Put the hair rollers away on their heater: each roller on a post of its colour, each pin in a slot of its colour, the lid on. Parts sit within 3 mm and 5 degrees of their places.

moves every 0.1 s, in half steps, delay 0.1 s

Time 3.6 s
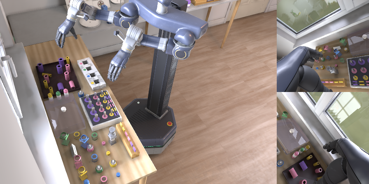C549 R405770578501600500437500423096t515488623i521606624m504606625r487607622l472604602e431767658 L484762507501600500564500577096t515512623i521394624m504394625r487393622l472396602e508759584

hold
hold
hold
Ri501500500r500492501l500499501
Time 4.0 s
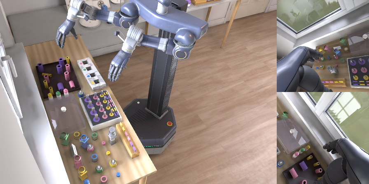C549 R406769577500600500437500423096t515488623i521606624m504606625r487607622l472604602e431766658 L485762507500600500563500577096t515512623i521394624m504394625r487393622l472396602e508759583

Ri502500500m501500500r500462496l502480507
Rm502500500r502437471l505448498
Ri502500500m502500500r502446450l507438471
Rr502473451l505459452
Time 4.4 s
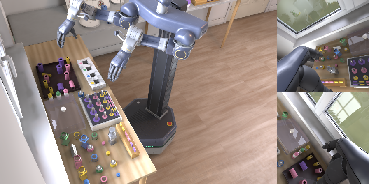C549 R406770577500600500437500423096t515488623i523605624m505606625r488553606l475566607e431766658 L485762507500600500563500577096t515512623i521394624m504394625r487393622l472396602e508759584

Rr501495473l502486464
Rl500501485
Rr500501497l501500497
R497510496t500508501i500489501m500492500r500501498l501500496 L513506494
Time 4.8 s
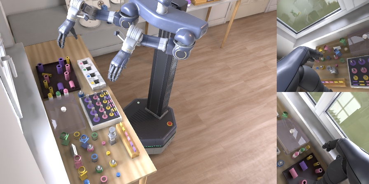C549 R406770577500600500437500423096t515488623i524605624m506606625r490540568l478539564e431766658 L485762507500600500563500577096t515512623i521394624m504394625r487393622l472396602e508759583

R486532490t500512501i500485501m500488500 L531520480498498502500
R477550484t500512501i500487500m500488500 L550534464496498503500
R474558480t500512500i500489500m500488500 L567544453494498503500
R472562481t500513500i500488500m500488500 L574548450495496505500e495520474
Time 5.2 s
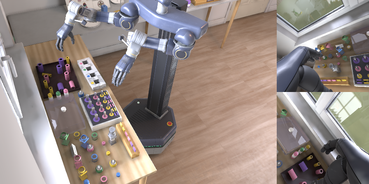C549 R402778575501600500437500423077t515500624i524590625m506594625r490540566l479539560e431771657 L492768501499600498563502578096t515512623i521394624m504394625r487393622l472396602e508762582

R472562481500502502500t500513500i500488500m500488500 L579550453495496505500e495518472
R472562481t500512500i500488500m500488500 L582550457494498503500e493520471
R472562481t500511500i500495500m500488500 L582550459494498503500
R470560481t500509500i500495500m500495500e504524491 L582550461495496505500
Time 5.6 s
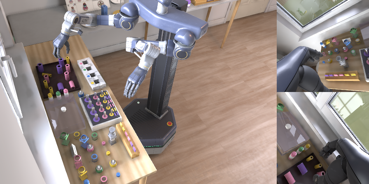C549 R395792570500600500436501423047t515515624i524575625m506579625r490540566l479539560e432779655 L509779491496600494561507579096t515512623i521394624m504394625r487393622l472396602e506766575

R470562481t500502500i500497500m500495500 L583552465495496505500
R472562481498502500500t500502500 L584552469494496503500
R472562481t500505499i500497499m500495499l500500499 L586552472494496503500e499514439
R472562481t500502500i500499500m500499500 L589550474494496503500e502510431
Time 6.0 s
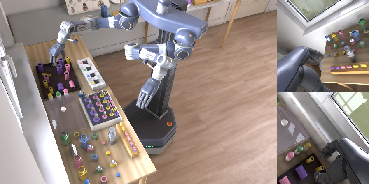C549 R388806566501600500436500423036t515521624i524572625m506572625r490540566l479539560e433785652 L526790483493599490558512580096t515512623i521394624m504394625r487393622l472396602e505770564

R472560481t500506499i499497499m500497499r500500499 L589550478494496503500e507514424
R472560481500502502500t500499500i500501500m500501500r500499500 L590550480494496503500e515518414
R470562481r500500501 L589550484495498505500e518520409
R472562481r500500501 L579544488495498505500e524518416
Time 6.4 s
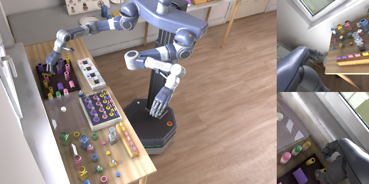C549 R381820562501600500435500424031t515525624i523570625m506570625r490540566l479539559e434790648 L545801478490599486556517581096t515512623i521394624m504394625r487393622l472396602e507773547

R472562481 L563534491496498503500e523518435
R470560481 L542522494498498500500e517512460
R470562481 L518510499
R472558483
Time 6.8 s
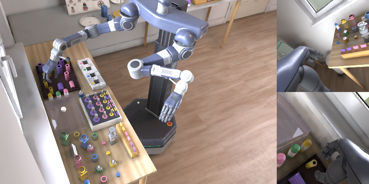C549 R374834557500600500435501424034t515523624i524571625m506571625r490540566l479539559e434793642 L556808476489598483554520582096t515512623i521394624m504394625r487393622l472396602e512777532

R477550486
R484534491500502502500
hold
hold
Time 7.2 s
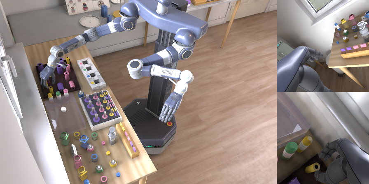C549 R369844554500600501434501425034t515523624i524571625m506571625r490540566l479539559e434795635 L556808476489598483554520582096t515512623i521394624m504394625r487393622l472396602e512777532

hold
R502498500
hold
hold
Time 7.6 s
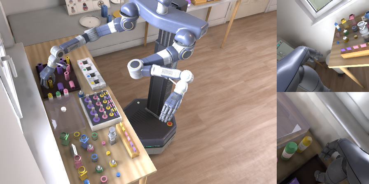C549 R369844554500600500434500425034t515523624i524571625m506571625r490540566l479539559e434795635 L556808476489598483554520582096t515512623i521394624m504394625r487393622l472396602e512777532

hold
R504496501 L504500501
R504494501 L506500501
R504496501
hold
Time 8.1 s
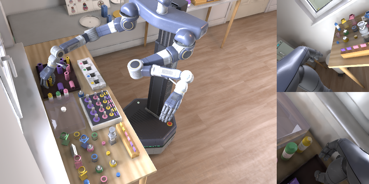C549 R369844554500600500434500425034t515523624i524571625m506571625r490540566l479539559e434795635 L556808476489598483554520582096t515512623i521394624m504394625r487393622l472396602e512777531

hold
R503472504500496500500
R501450508501492504500e490478512
R499458516501482508500
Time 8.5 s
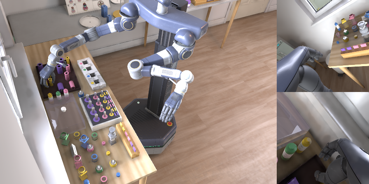C549 R369840555499600500436500423034t515523624i524571625m506571625r490540566l479539559e434795636 L556808476489598483554520582096t515512623i521394624m504394625r487393622l472396602e512777531

R498484525502472512500
R497500527502466514500
R497508529504466513500
R497510529504466513500
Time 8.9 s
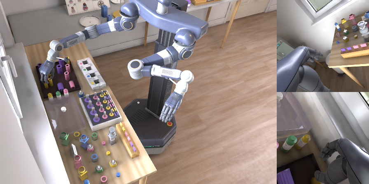C549 R368837560490600501454497411034t515523624i524571625m506571625r490540566l479539559e434793640 L557808476489598483554520582096t515512623i521394624m504394625r487393622l472396602e512777531

R497510529504466513500
R499510529504466513500
R499510531502466514500
R497510531502466514500
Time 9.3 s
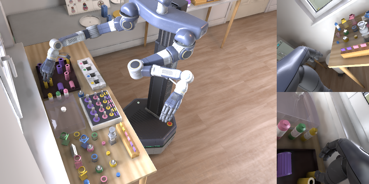C549 R366840566480598501478496402034t515523624i524571625m506571625r490540566l479539559e436795644 L557808476489598483554520582096t515512623i521394624m504394625r487393622l472396602e512777531

R495510529504468513500e499498508
R497510529504468513500e499496506
R499510529504468513500e501498504
R498508523504472511500
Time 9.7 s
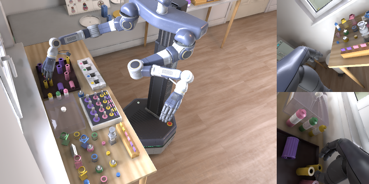C549 R365842572470595497503498400034t515523624i524571625m506571625r490540566l479539559e437795646 L557808476489598483554520582096t515512623i521394624m504394625r487393622l472396602e512777531

R499506516503480508500
R502500510501490504500
R503498504
hold
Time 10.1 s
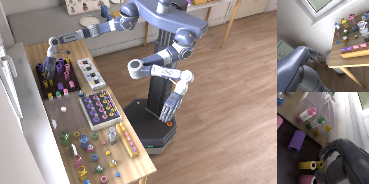C549 R364844575466594494515500401034t515523624i524571625m506571625r490540566l479539559e437795647 L557808476489598483554520582096t515512623i521394624m504394625r487393622l472396602e512777531

hold
R502520500
R502542500
R504548499
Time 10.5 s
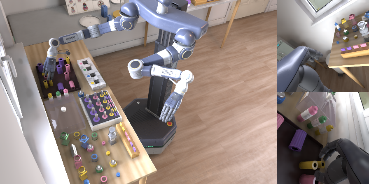C549 R364847575466594494515500401034t515523624i524571625m506571625r490540566l479539559e438796646 L557808476489598483554520582096t515512623i521394624m504394625r487393622l472396602e512777531

R504540499
R504522499
hold
hold
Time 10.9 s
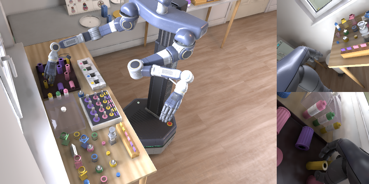C549 R364854575467594494515500401034t515523624i524571625m506571625r490540566l479539559e439799644 L556808476489598483554520582096t515512623i521394624m504394625r487393622l472396602e512777531

R502498502t500503500i500497500m500497500
Rt500511500i500489500m500489500
Rm500489500
Rt500502500i500498500m500499500
Rt500505499i499501500m500499499r500500499
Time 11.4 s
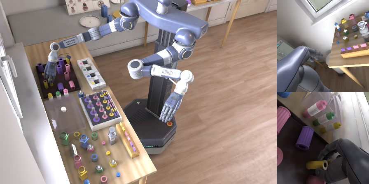C549 R364854575466594494515500401019t515529625i524562625m506564626r490540566l479539559e439799644 L557808476489598483554520582096t515512623i521394624m504394625r487393622l472396602e512777531

Rt501513496i499497499m500496497r500500497l500501498
R502492500t502518494i499492497m500491496l501500497
R502468500r500500497l501501497
R506438499t500510497i499494498m500492497r500500497l501501497e489478518
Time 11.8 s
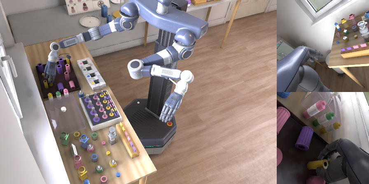C549 R364853575467594495515500401016t516533623i524563625m506565625r490540564l479539557e439799644 L557808476489598483554520582096t515512623i521394624m504394625r487393622l472396602e512777531

R517414493i499495499m500492498r500500497e488472524
R530404486r500500497l500500498e492474524
R550412475500498500500r500500497l500500498e498482523
R569428465e502490520
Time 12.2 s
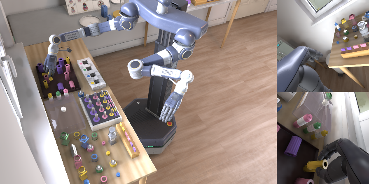C549 R368835573466594494515500401017t516532624i524562625m506564625r490540560l479540554e437794649 L557808476489598483554520582096t515512623i521394624m504394625r487393622l472396602e512777531

R584450456t500512497r500501497l500501498e507500515
R593468453t500511497e508506509
R597482450e509512503
R597488450i499496499r500501499l500501499e505512495
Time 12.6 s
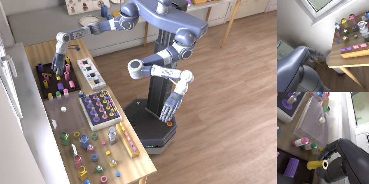C549 R386825563466594494516500401017t515532624i524562625m507564625r490541557l478541552e439794653 L557808476489598483554520582096t515512623i521394624m504394625r487393622l472396602e512777531

R599488450500498500500e502510487
R599488450r499501499e499508482
R599488450500498498500r499501499e495508474
R597488450r500502499e490508469
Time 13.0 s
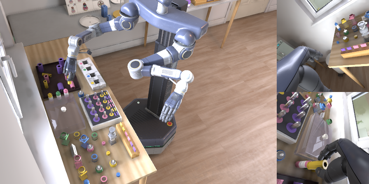C549 R407823552466594494517500401017t515532624i523562625m506564625r490542556l478542551e440796651 L557808476489598483554520582096t515512623i521394624m504394625r487393622l472396602e512777531

R596488448e489506461
R597490450e488504453
R597488450e486502446
R597490450500498500500e487502437
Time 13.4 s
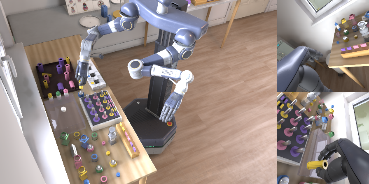C549 R428821541466594494517500402017t515532624i523562625m506564625r490543556l478542551e438797643 L557808476489598483554520582096t515512623i521394624m504394625r487393622l472396602e512777531

R599490450e487500429
R599488450
R597488450
R595490450
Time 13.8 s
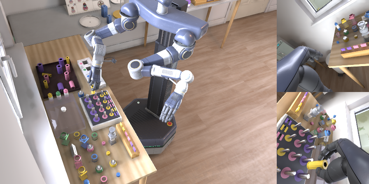C549 R449819529466594494518500402017t515532624i523562625m506564625r490543556l478542551e435798628 L557808476489598483554520582096t515512623i521394624m504394625r487393622l472396602e512777531

R595494452500498500500
R589502455e513492414
R562524471e515502450
R530540486e514516487
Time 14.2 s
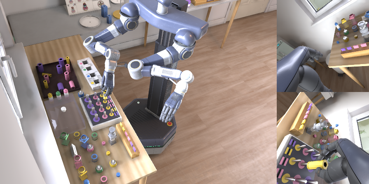C549 R469819519466594494519500402017t515532624i523562625m506564625r490543556l478542551e436797608 L557808476489598483554520582096t515512623i521394624m504394625r487393622l472396602e512777531

R509528496i500496499
R502508502
hold
R502500502
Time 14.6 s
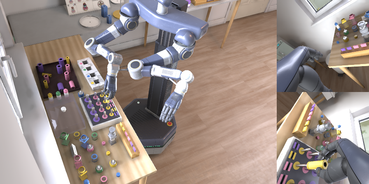C549 R470824518466594494519500402017t515532624i524562625m507564625r490543556l478542551e438799606 L557808476489598483554520582096t515512623i521394624m504394625r487393622l472396602e512777531

R502502502
R502510502499500496500
R500520502501500492500
R500528502503500491500
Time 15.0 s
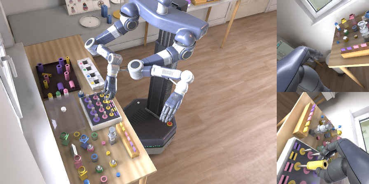C549 R471826518468595494519500402017t515532624i524562625m507564625r490543556l478542551e439800607 L557808476489598483554520582096t515512623i521394624m504394625r487393622l472396602e512777531

R500532502
R502540502500500500500
R502548502
R500546502
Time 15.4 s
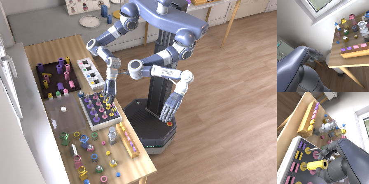C549 R471834518471596495519500402017t515532624i524562625m507564625r490543556l478542551e441803610 L557808476489598483554520582096t515512623i521394624m504394625r487393622l472396602e512777531

R500536502
R502520502e503502506
hold
hold
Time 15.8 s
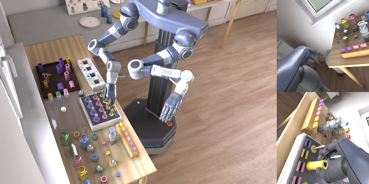C549 R471841518471595495519500402017t515531624i524562625m507564625r490543556l478542551e443807613 L557808476489598483554520582096t515512623i521394624m504394625r487393622l472396602e512777531

hold
Rt500509498i499498500m499494498
Rt500503499i500499500m500498499
Rt500499500i500501500m500501500
Rt500498500i500502500m501502500
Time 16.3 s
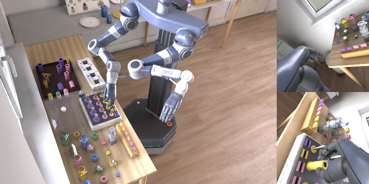C549 R471841518471596494519500402017t515531624i524562625m506564625r490543556l478542551e443806613 L557808476489598483554520582096t515512623i521394624m504394625r487393622l472396602e512777531

Rt500497500i500504500m500504500
hold
hold
Rt500498500i500502500r500499502l500500503
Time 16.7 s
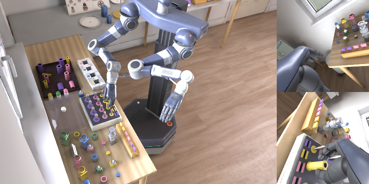C549 R471841518471596494519500402024t515528624i524565625m506568625r490543556l478542551e443806613 L557808476489598483554520582096t515512623i521394624m504394625r487393622l472396602e512777531

R500494502i500502500r500498506l500499504
R498468502r500498504l501498506
R495440505500502500500t500496500i500505500m500504500r500498506l500499503
R479424520500508498500t500493500i500507500m500507500r500499505
